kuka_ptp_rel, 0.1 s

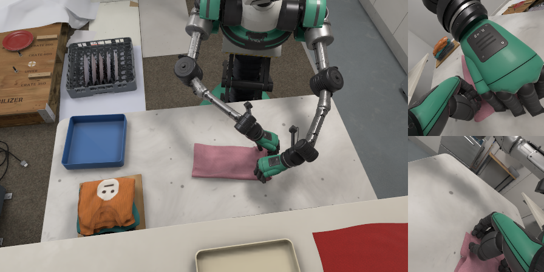R joints 86 13 -69 67 92 -70 -50, 578 75 15, 1 0 -100, -9 100 0, 16, tips 15 32 124, 20 62 125, 4 64 125, -12 62 122, -27 64 109. L joints 88 15 -59 43 92 -75 -64, 685 71 15, 0 0 -100, -14 99 0, 0, tips 15 -44 122, 21 -56 125, 4 -52 124, -13 -49 122, -27 -51 109. Torso joints 124. Base. Camera 1223 -118 1093, -53 -4 -85, -11 99 2

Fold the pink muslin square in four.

R: PTP_REL {A1 0.03, A2 -0.19, A3 -0.01, A4 -0.15, A5 -0.05, A6 0.01, A7 0.04}
R: GRIP(35.7)
R: SET_thumb({thumb_x 0.5, thumb_y -2.9, thumb_z -0.6})
R: SET_index({index_x 0.0, index_y 2.6, index_z -0.4})
R: SET_middle({middle_x 0.0, middle_y 2.8, middle_z -0.3})
R: SET_ring({ring_x 0.0, ring_y 2.5, ring_z 0.0})
R: SET_little({little_x 0.0, little_y 2.4, little_z 0.0})
L: SET_middle({middle_x 0.5, middle_y 1.0, middle_z -0.7})
